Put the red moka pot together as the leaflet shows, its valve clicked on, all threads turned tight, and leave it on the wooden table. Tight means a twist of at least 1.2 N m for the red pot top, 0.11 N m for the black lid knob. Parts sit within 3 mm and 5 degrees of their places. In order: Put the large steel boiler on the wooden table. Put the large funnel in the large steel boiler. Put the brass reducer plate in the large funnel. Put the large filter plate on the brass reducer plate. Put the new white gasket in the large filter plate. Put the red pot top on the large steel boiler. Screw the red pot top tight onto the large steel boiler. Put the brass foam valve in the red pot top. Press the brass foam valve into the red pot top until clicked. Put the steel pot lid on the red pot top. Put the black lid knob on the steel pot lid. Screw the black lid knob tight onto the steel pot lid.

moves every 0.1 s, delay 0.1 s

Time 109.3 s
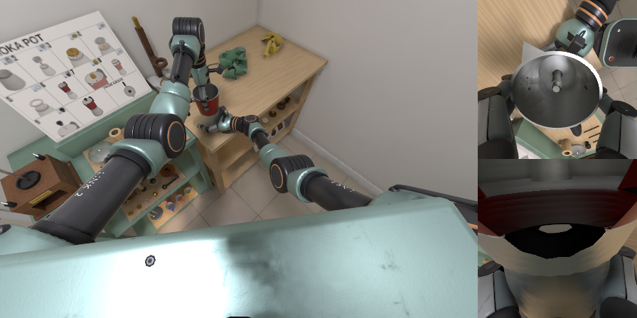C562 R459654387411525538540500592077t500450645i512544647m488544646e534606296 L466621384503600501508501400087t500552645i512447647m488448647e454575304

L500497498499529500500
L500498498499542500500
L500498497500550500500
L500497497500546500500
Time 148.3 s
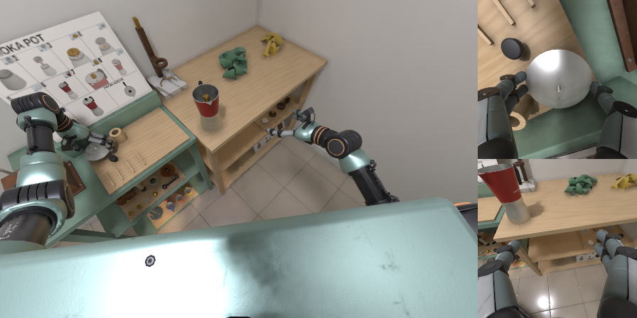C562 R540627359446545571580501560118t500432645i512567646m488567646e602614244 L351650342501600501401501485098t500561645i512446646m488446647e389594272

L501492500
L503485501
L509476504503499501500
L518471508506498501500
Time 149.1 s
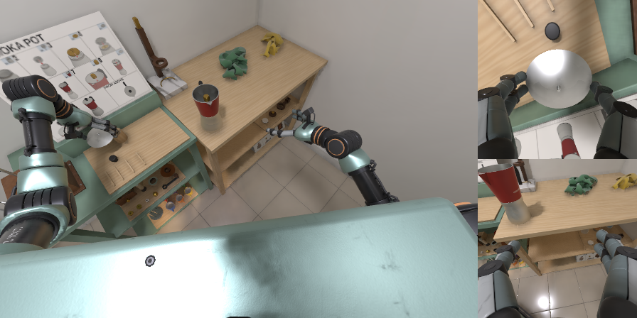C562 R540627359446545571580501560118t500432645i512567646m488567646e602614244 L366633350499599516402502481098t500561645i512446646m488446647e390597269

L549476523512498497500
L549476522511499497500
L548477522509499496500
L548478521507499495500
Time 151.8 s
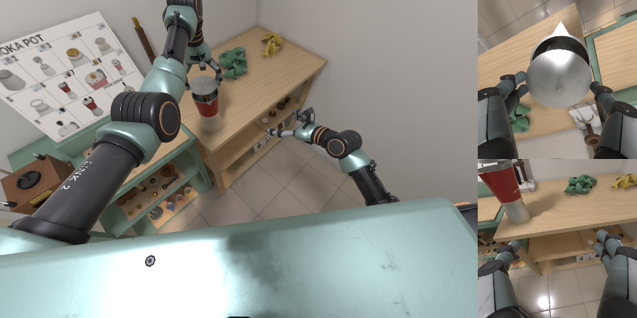C562 R540627358446545571580501560118t500432645i512567646m488567646e601614244 L465606388500600504405502469098t500561645i512446646m488446647e453564308

L499499498
L498499497t500491501m500505500
hold
hold
L498499498
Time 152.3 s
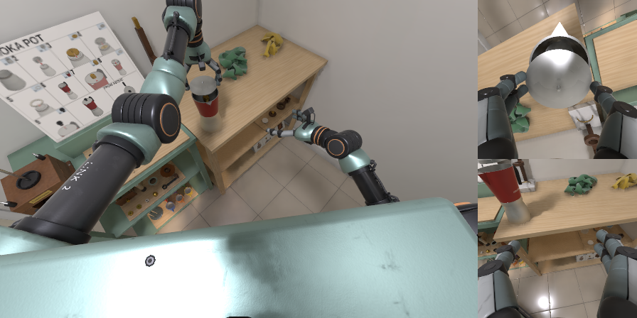C562 R540627358446545571580501560118t500432645i512567646m488567646e601614244 L464606388500600504405502469098t500560645i512446646m488445646e453565308

hold
L499499498
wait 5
L501501494499500500500
L502503490498499500500
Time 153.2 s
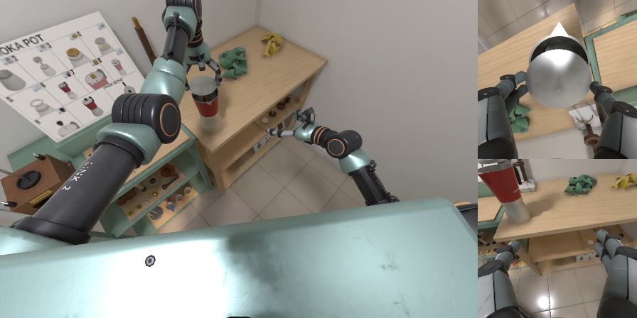C562 R540627358446545571580501560118t500432645i512567646m488567646e601614244 L464606387500600504405502469098t500560645i512446646m488445646e453565308

L503507488497499500500
L502510489
L501509493499500500500
L499505496t500493501i500505500m500504500
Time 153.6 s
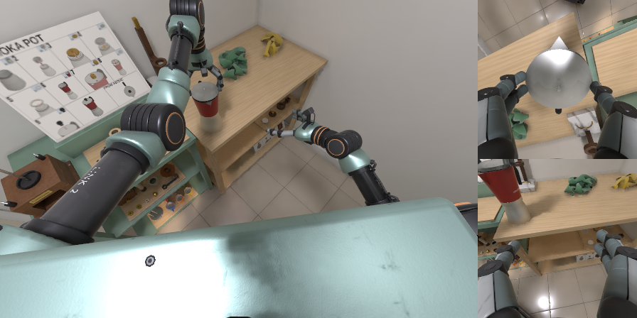C562 R540627358446545571580501560118t500432645i512567646m488567646e601614244 L466610383500600500405500468098t500560645i512446646m488445646e455570306

L499502498t500498500i500502500m500501500
Lt500501500i500499500m500499500
Lt500502500i500498500m500498500
Lt500503500i500497500m500497500
Lt500504500i500496500m500495500
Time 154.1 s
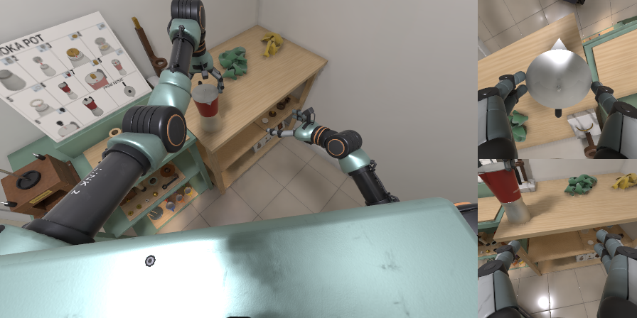C562 R540627358446545571580501560118t500432645i512567646m488567646e601614244 L466612383500600500405500468104t500564645i512443646m488443646e455571306

Lt500502500i500495500m500495500
Lt500499500
hold
Lt500498500
L499498498t500501500i500497500m500497500
L499492498
L499485498
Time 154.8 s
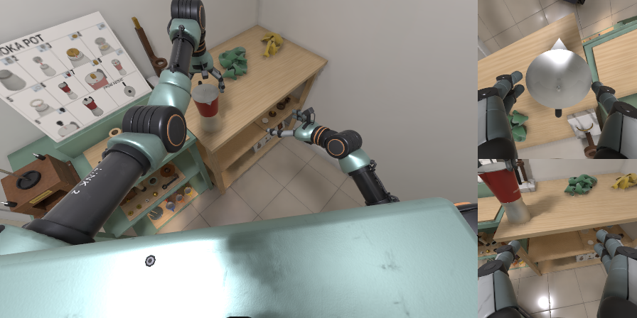C562 R540627358446545571580501560118t500432645i512567646m488567646e601614244 L466611383500600500405500468108t500564645i512438646m488438646e455571306

L499481499
L499482499
L499489498
hold
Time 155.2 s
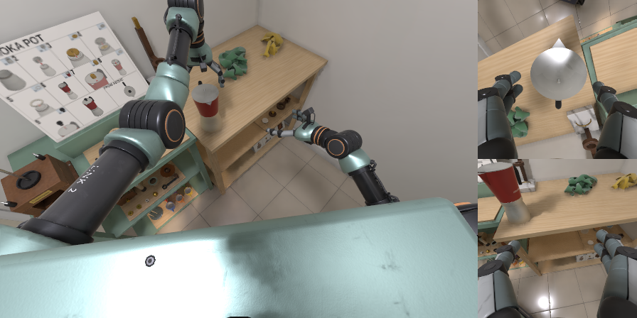C562 R540627358446545571580501560118t500432645i512567646m488567646e601614244 L466605383500600500405500468112t500565645i512436646m488436647e455567307

hold
hold
hold
L499494498503500498500t500490500i500509500m500509500
L498488498507500495500t500486500i500512500m500512500
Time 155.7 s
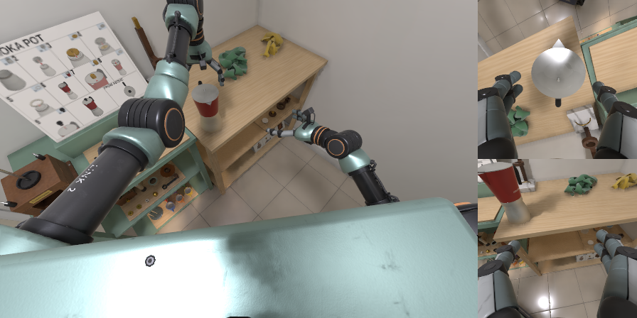C562 R540627358446545571580501560118t500432645i512567646m488567646e601614244 L466603383501600502405502468108t500563645i512438646m488438647e455568306

L498481497511499491500i500512500m500512500
L496477496514499487500i500512500m500512500
L491478495516495485500t500497500i500512500m500512500
L485483493515489484500t500497500i500512500m500512500
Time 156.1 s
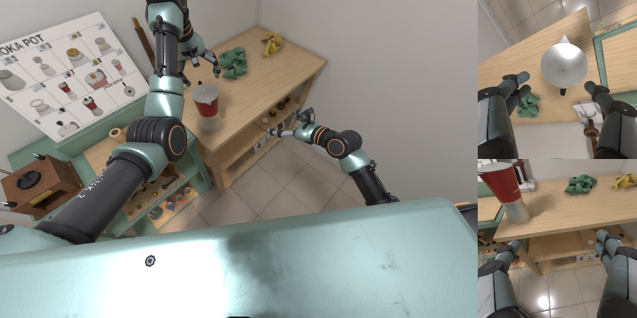C562 R540627358446545571580501560118t500432645i512567646m488567646e601614244 L465595383515597519407521468083t500552645i512452646m488451647e454577304

L478494491511483484500t500494500i500512500m500512500
L473505490505478485500t500492500i500512500m500512500
L468513488501474485500t500490500i500512500m500512500
L465517486499471485500t500491500i500511500m500511500
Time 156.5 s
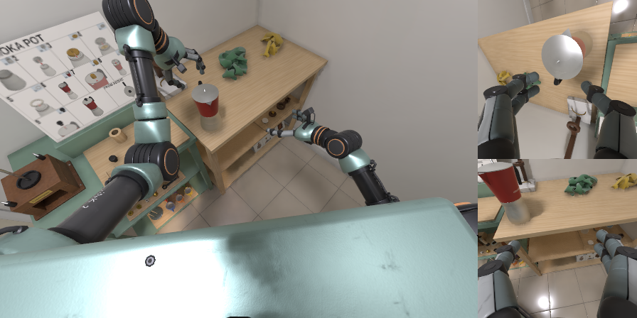C562 R540627358446545571580501560118t500432645i512567646m488567646e601614244 L456594380528588539427546449062t500545645i512466647m488466647e447592297

L464519485498470484500t500488500i500505500m500505500
L463520484497470484500t500488500i500504500m500504500
L464519484496472485500t500492500i500501500m500501500
L464519484495472485500t500499500i500505500m500505500
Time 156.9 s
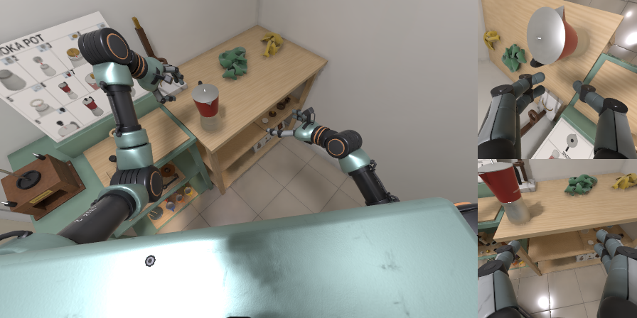C562 R540627359446545571580501560118t500432645i512567646m488567646e601614244 L440603374528583549468556423041t500531645i512473647m488473647e434604287

L465519484495472486500t500498500i500501500m500501500
L464520482494471486500i500501500m500501500
L465519482493471486500t500494499i500503499m500503499
L466518482492472487500t500499500i500499500m500499500
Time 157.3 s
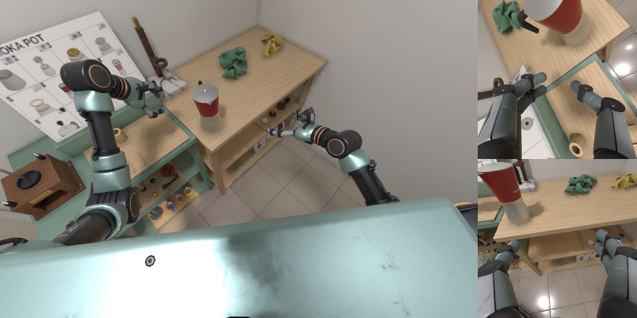C562 R540627359446545571580501560118t500432645i512567646m488567646e601614244 L425612367524581553516551415036t500529645i512476647m488476647e418611274

L466518481492472488500t500497500i500502500m500502500
L465519480491470488500t500499501i500498501m500498501
L465519480489469488500m500499500
L465519480488469489500
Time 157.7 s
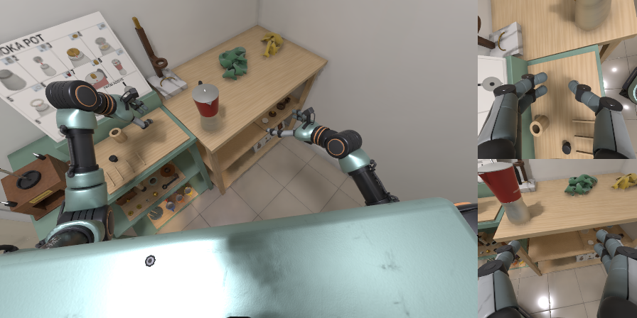C562 R540627359446545571580501560118t500432645i512567646m488567646e601614244 L410620359516584551559533426033t500526645i512476647m488476647e405612262

L467518480488470491500i500499500m500499500
L469517481488471492500
L470517481487471493500
L469517480486471493500
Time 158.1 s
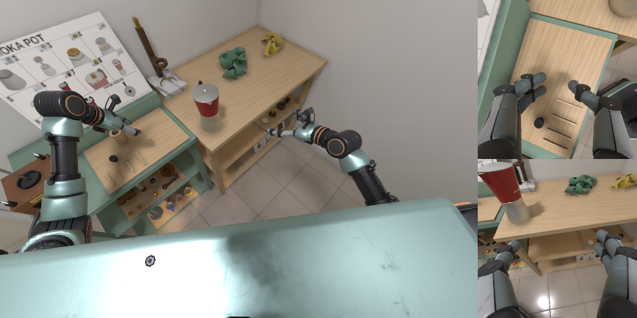C562 R540627359446545571580501560118t500432645i512567646m488567646e601614245 L394629349507592538591510461034t500526646i512475647m488475647e394609255

L469517480486470494500
L469517480486470495500
L470516481486471496500
L472516482486472497500
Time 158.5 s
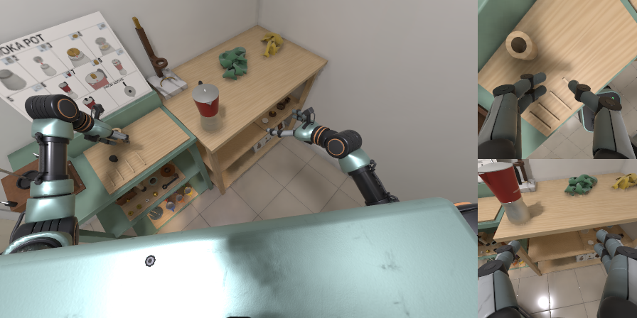C562 R540627359446545571580501560118t500432645i512567646m488567646e601614245 L382637342502597522600498498034t500526646i512475647m488475647e391607254

L475516483487474498500
L477515484488476499500
L482512487491482500500
L489509491494489500500
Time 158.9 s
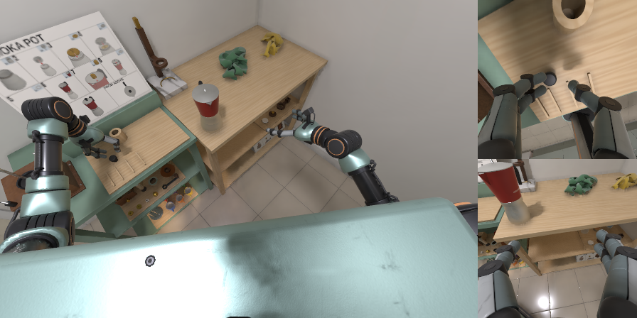C562 R540627359446545571580501560118t500432645i512567646m488567646e601614244 L371644334501600504593498536034t500526646i512475647m488475647e389604256

L495505496497495500500
L499502499499498500500
hold
hold
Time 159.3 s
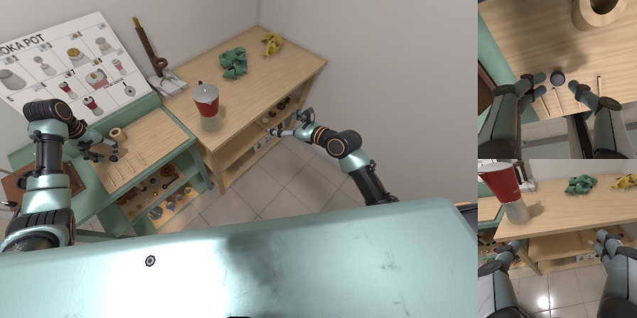C562 R540627359446545571580501560118t500432645i512567646m488567646e601614244 L369646333501600500590499543034t500526646i512475647m488475647e389604258

L500499499
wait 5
L502499500
hold
hold
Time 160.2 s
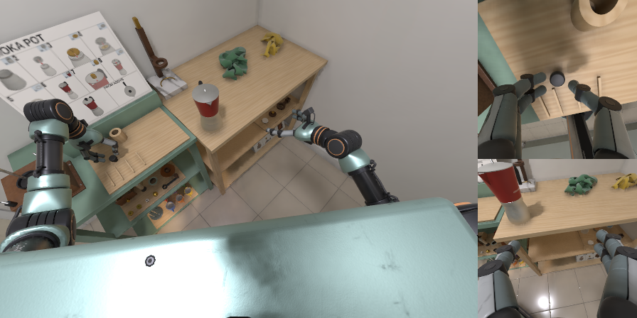C562 R540627359446545571580501560118t500432645i512567646m488567646e601614244 L369646333501600500590499543034t500526646i512475647m488475647e390604258

hold
L501502499
L502506499
L503510499500499501500
L502512500
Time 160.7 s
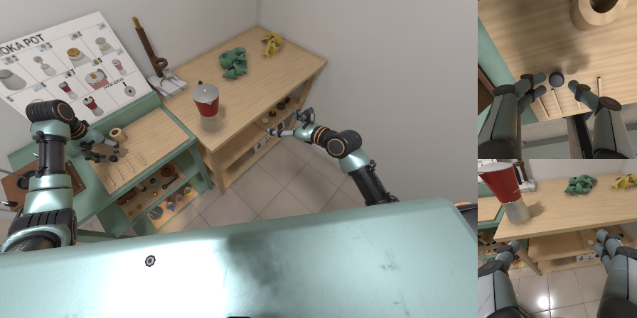C562 R540627359446545571580501560118t500432645i512567646m488567646e601614244 L370648333500600500590500543034t500526646i512475647m488475647e391605258

L501509500
L500506499
hold
hold
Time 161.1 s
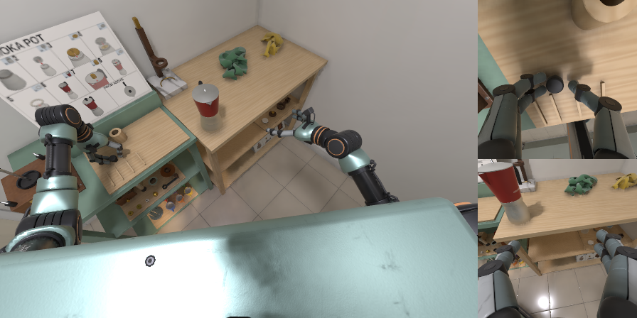C562 R540627359446545571580501560118t500432645i512567646m488567646e601614244 L370652333500600500590500543034t500526646i512475647m488475647e392606257

Lt500495500i500505500m500504500
Lt500494500i500506500m500510500
Lt500494500m500505500
Lt500494500i500506500m500505500
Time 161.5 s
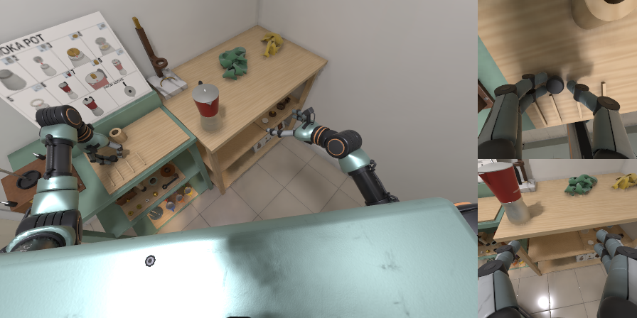C562 R540627359446545571580501560118t500432645i512567646m488567646e601614244 L370652333500600500590500543024t500521646i512479647m488480647e392606257

Lt500497500i500503500m500501500
Lt500489496i500508497m500509497
Lt500480490i500516493m500517493
Lt500475487i500520491m500521491
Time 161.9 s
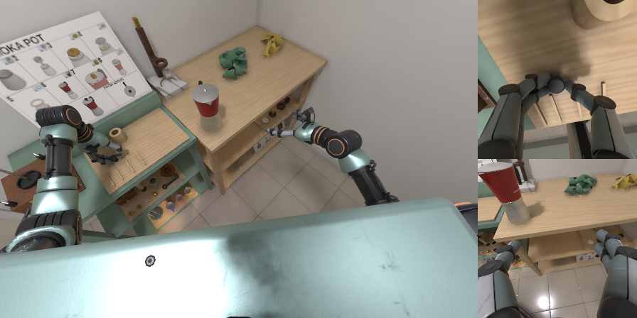C562 R540627359446545571580501560118t500432645i512567646m488567646e601614244 L370652333500600500590500543019t500518646i512482647m488482647e392606257

L501498499t500477488i500518492m500519492
L501495499t500476487i500520491m500520491
L501491499t500475487i500521491m500521491
L500487499
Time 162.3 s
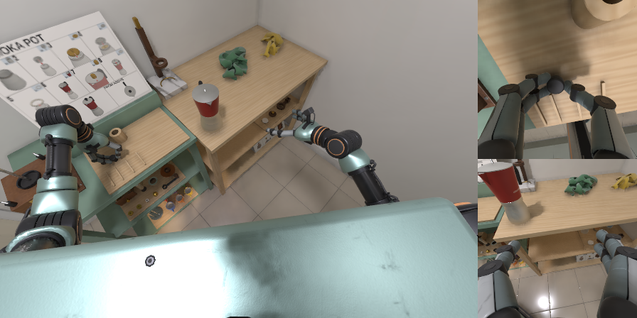C562 R540627359446545571580501560118t500432645i512567646m488567646e601614244 L370651333500600500590500543017t500517644i512482646m488483646e391606257

L500485499
L500489500
L500496500
hold
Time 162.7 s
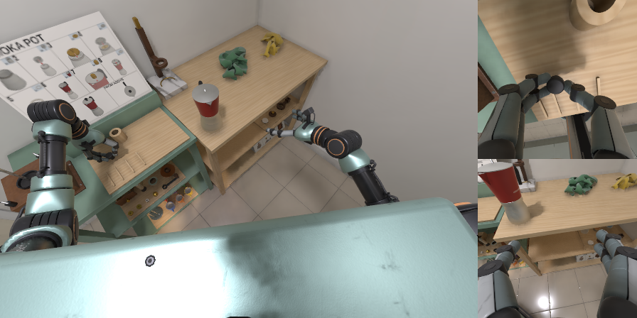C562 R540627359446545571580501560118t500432645i512567646m488567646e601614244 L370647333500600500590500543017t500517644i512482646m488483646e390605258

hold
L502494502502499500500
L505488507504497499500
L510481517508493498500
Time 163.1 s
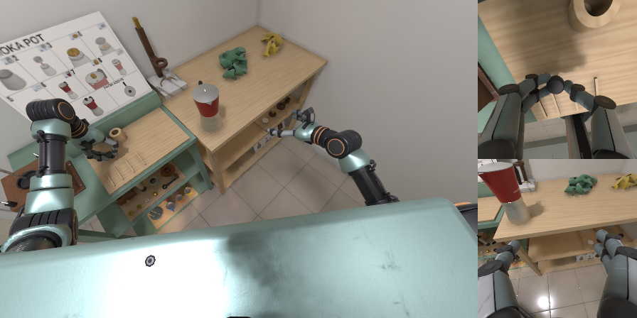C562 R540627359446545571580501560118t500432645i512567646m488567646e601614244 L371645335500600503589498545017t500517644i512482646m488483646e390604258

L516476527511489497500
L524475537514486494500
L530475543516484492500
L536476544515485491500
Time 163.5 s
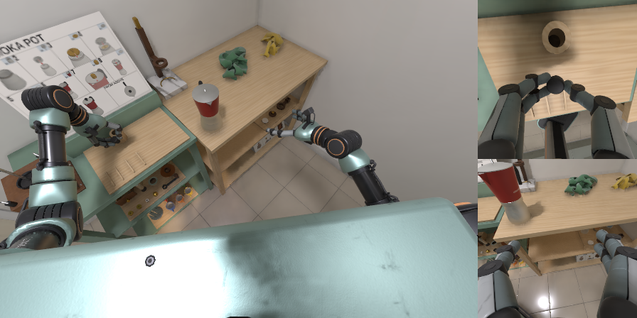C562 R540627359446545571580501560118t500432645i512567646m488567646e601614244 L381635351506597523578481560017t500517644i512482646m488483646e394604264

L539477541512488490500
L543477539508489489500
L546477537505490489500
L548478533501492491500
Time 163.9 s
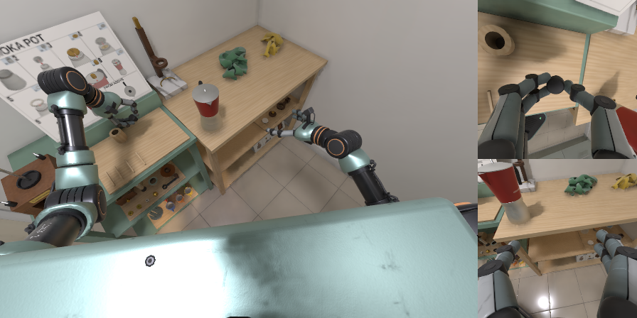C562 R540627359446545571580501560118t500432645i512567646m488567646e601614244 L399625369515592537562462569017t500517644i512482646m488483646e405604276

L551478530498493492500
L556477527495493493500
L559477524492492495500
L561476520490493498500
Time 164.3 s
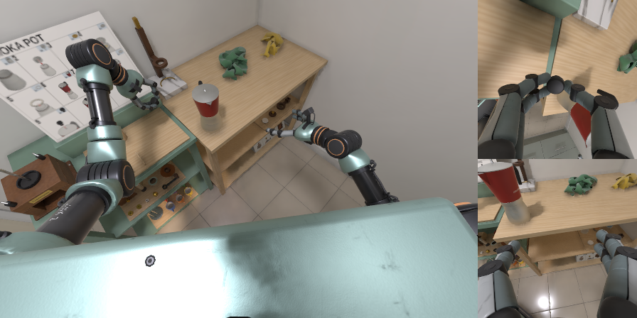C562 R540627359446545571580501560118t500432645i512567646m488567646e601614244 L419617380521592533551461576017t500517644i512482646m488483646e417599288

L559477514488494501500
L559477507486493505500
L560476503485493507500
L556478498486494509500
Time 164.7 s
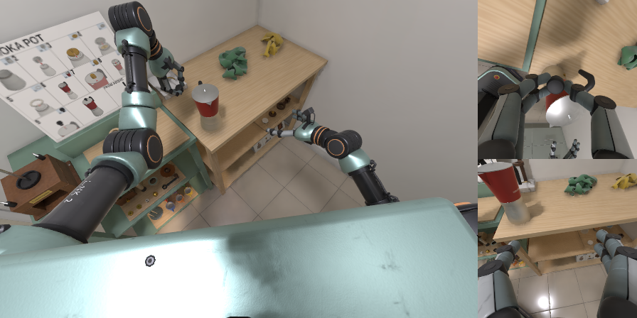C562 R540627358446545571580501560118t500432645i512567646m488567646e601614244 L445607385515598516543479588017t500517644i512482646m488483646e438585301

L549482495487495510500
L536488494491497508500
L523493494494498506500
L510498496497499503500
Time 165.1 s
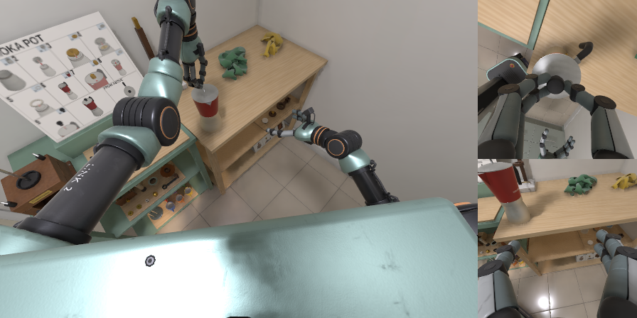C562 R540627358446545571580501560118t500432645i512567646m488567646e601614244 L465601383500600499539501592017t500517644i512482646m488483646e454564308

L502500498
hold
hold
hold
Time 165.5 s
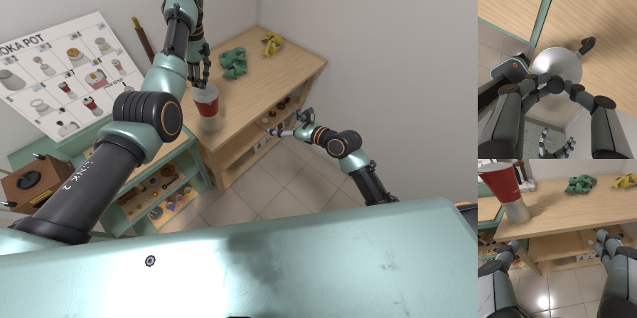C562 R540627358446545571580501560118t500432645i512567646m488567646e601614244 L466601383500600499539501592017t500517644i512482646m488483646e454564308

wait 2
L499499499
L499500499
L500502498499499500500
L500506498499498501500
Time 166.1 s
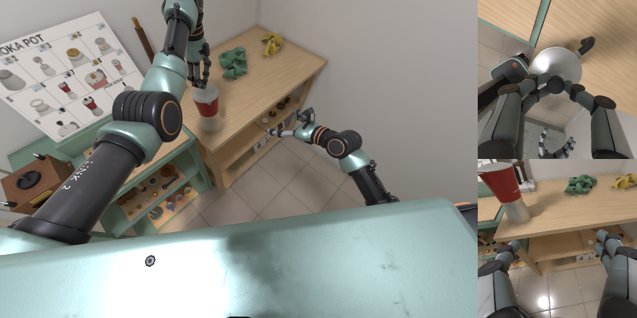C562 R540627358446545571580501560118t500432645i512567646m488567646e601614244 L466602383500600498539502592017t500517644i512482646m488483646e454563308

L500507499
L500508498
L499506498t500476488m500522490
L499504498
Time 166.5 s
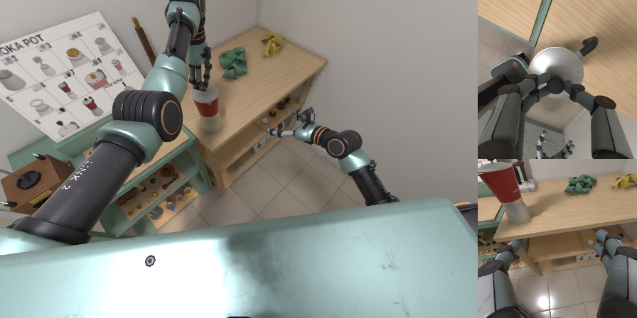C562 R540627358446545571580501560118t500432645i512567646m488567646e601614244 L466605383499600498537503593017t500517644i512482646m488483646e455564308

hold
hold
hold
L499503498499514500500
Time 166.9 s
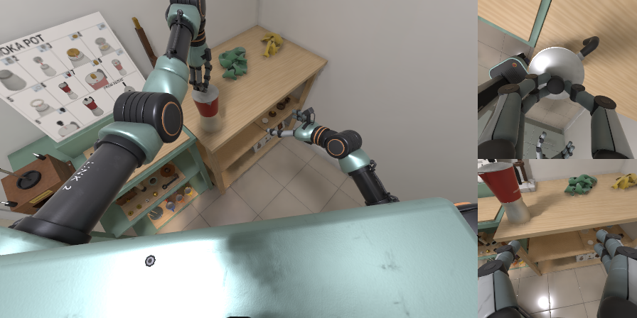C562 R540627359446545571580501560118t500432645i512567646m488567646e601614244 L466605384499600498537502593017t500517645i512482646m488483646e455564308

L499503498499529500500
L499503498500541500500
L499503498500550499500
L499503498500554500500
